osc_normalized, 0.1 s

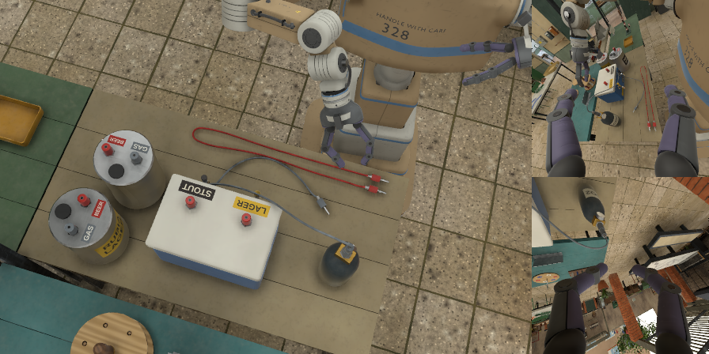R 494 -131 526, 55 41 -73, -13 91 40, 36, tips 0 -27 146, 0 26 146. L 262 79 631, 16 -89 -43, -89 6 -46, 126, tips 0 75 146, 0 -74 147. Base. Camera 1004 -257 1703, -35 -5 -94, -18 98 2

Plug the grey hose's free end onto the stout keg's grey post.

[-0.033, -0.016, -0.123, 0.106, 0.083, -0.143, 0.42, 0.000, 0.000, 0.000, 0.000, 0.000, 0.000, 0.000, 0.000, 0.000, 0.000, 0.000, 0.000, -1.00, 0.000, 0.000, 0.000, 0.000, 0.000, 0.000, 0.000, 0.000, 0.000]
